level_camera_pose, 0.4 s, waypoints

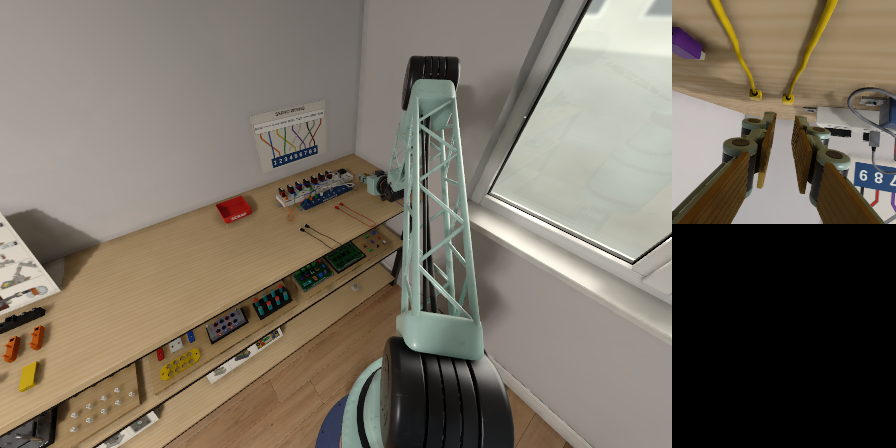R 156 707 1151, -30 35 89, -95 0 -32, 20. Base. Camera 752, 0 68 73, 100 0 0
R539677538470535589405500468020 B500500500

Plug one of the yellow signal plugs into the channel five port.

R539681539471534589405500469019
